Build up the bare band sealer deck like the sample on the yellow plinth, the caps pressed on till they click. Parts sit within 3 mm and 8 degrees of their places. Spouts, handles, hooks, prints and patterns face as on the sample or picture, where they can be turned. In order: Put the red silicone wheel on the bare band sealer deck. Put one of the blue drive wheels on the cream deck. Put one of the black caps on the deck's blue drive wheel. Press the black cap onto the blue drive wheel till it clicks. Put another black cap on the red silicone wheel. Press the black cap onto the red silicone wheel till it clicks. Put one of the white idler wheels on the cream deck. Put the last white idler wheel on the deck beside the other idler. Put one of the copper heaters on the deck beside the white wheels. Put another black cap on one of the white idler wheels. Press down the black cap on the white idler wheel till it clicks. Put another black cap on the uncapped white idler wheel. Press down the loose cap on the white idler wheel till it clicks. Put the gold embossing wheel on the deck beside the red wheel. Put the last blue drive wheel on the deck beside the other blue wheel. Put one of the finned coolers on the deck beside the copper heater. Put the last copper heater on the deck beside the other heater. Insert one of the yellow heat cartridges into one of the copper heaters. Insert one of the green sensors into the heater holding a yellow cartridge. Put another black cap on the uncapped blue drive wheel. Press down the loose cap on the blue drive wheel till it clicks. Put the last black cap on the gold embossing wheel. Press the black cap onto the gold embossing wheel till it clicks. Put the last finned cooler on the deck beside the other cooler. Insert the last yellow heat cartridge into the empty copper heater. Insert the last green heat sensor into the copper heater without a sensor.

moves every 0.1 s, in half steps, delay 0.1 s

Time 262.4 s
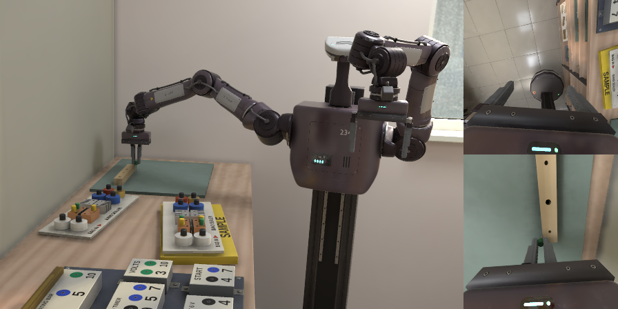C513 R410629761500600500400500503011e482541720 L593564553500600500405500530110e639505614

hold
hold
R504486502
R504472502
R502454502
R502444498
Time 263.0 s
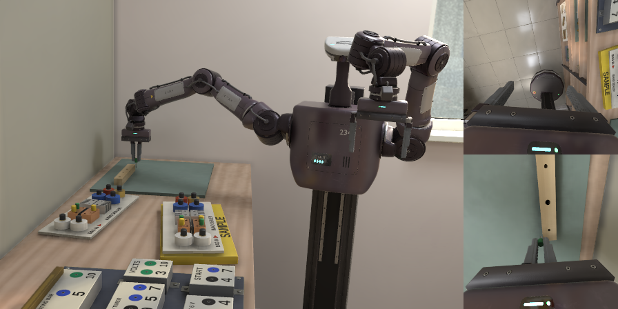C513 R410625761500600500400500503011e482540720 L593564554500600500405500530110e639505614

R503438480
R501440458
R500454430
R498472406
R498488396
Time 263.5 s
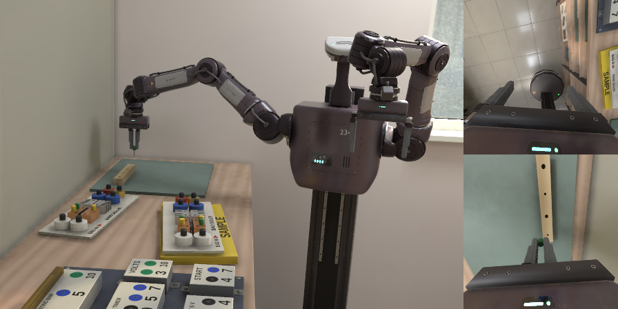C513 R409611749500600500400500503011e485530714 L593564554500600500405500530110e639505614

R498496396
R498498396e504476466
R498498398
R500498396
R500498396
